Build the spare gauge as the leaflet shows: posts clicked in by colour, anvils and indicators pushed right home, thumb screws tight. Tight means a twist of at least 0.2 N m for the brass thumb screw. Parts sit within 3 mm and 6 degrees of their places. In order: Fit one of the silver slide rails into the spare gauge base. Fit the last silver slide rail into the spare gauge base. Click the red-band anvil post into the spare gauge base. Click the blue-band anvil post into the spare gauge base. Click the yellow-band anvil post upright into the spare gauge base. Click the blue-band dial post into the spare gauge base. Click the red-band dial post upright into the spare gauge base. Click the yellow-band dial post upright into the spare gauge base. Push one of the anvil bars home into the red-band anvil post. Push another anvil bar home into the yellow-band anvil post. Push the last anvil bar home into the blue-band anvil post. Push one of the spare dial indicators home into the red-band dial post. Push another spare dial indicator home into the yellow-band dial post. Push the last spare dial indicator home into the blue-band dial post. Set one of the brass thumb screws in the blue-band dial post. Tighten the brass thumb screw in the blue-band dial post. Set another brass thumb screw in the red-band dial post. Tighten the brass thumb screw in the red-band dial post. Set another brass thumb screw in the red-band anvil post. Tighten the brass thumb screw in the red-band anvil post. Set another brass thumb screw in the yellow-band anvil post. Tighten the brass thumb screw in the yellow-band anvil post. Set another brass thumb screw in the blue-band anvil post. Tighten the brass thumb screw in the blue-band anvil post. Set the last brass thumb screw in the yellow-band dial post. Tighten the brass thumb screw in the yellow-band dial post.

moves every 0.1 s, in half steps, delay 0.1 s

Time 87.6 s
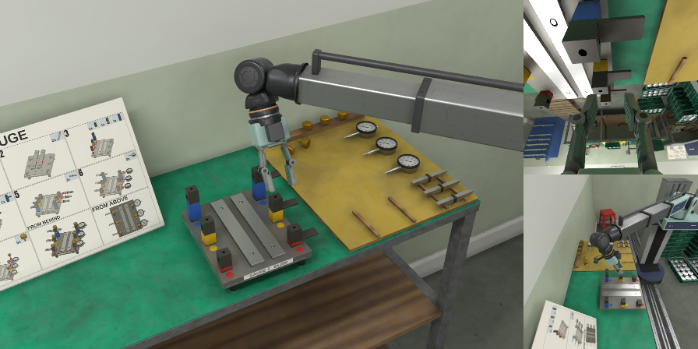C537 R505697507520588457592498538038e515649521

R654492561532558484500
R660498564534568483500
R662500565536574483500
R662502565537578486500
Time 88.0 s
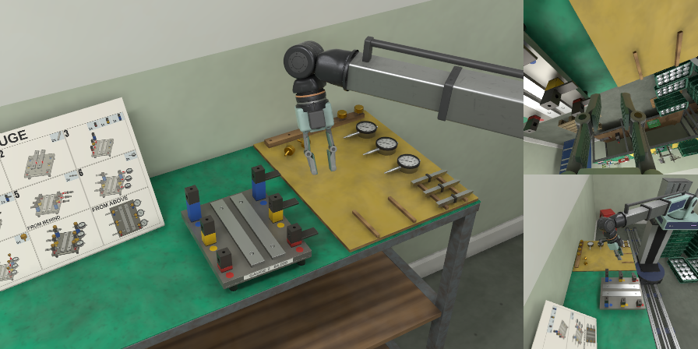C537 R530695517515593466599486505028e539644524

R662502565538582489500
R664500565537582491500
R664500565534584493500
R662504565532582497500
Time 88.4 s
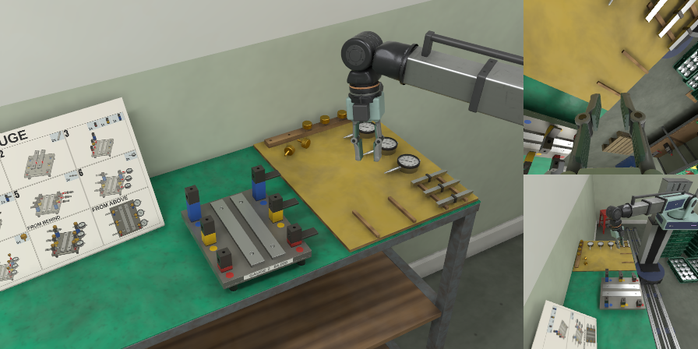C537 R556695527509598480589483459028e568641525

R658520563529578500500
R649538559528572502500
R621566548523564504500
R587584535518552504500
